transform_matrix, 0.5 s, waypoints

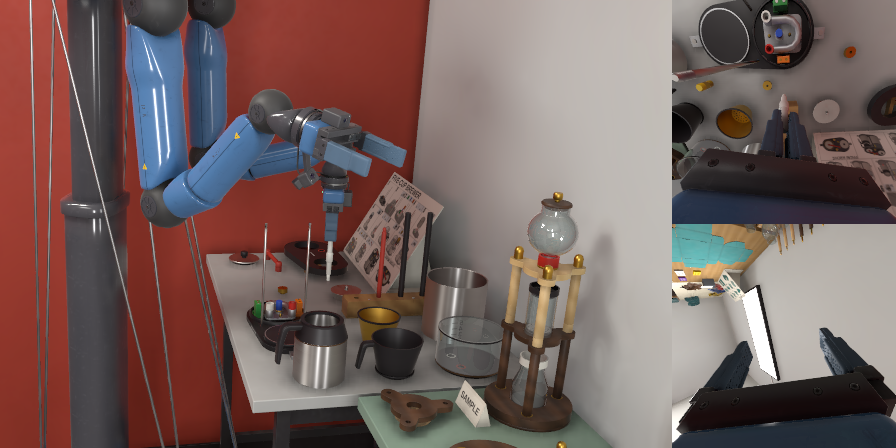R 509 -464 545, 85 -49 -21, 50 87 0, 94. L 396 192 220, 0 1 -100, -10 100 1, 10. Base. Camera 522 -1654 781, -6 96 -28, 99 8 7
right matrix: -0.179 0.499 0.848 0.509 0.104 0.867 -0.488 -0.464 -0.978 0.001 -0.207 0.545; gripper: 0.094
left matrix: -0.995 -0.096 -0.001 0.396 -0.096 0.995 0.009 0.192 0.000 0.009 -1.000 0.220; gripper: 0.010
base: 0.000 0.000 0.000

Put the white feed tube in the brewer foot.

right matrix: -0.178 0.498 0.848 0.509 0.104 0.867 -0.488 -0.463 -0.978 0.001 -0.207 0.545
left matrix: -0.870 -0.493 -0.010 0.284 -0.493 0.870 0.004 0.130 0.006 0.009 -1.000 0.202; gripper: 0.000
